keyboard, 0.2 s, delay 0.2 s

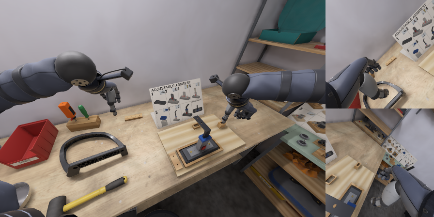R 307 354 338, 1 100 2, 92 -1 38, 64, tips 15 7 125, 23 86 126, 7 86 125, -10 40 66, -21 39 60. L -194 288 346, 0 100 0, 18 0 -98, 64, tips 15 -7 124, 21 -86 126, 4 -86 125, -13 -87 122, -28 -89 109. Base. Head 7 41. Camera 648, 0 66 75, 100 0 0

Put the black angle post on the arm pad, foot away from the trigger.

R> d1 r1
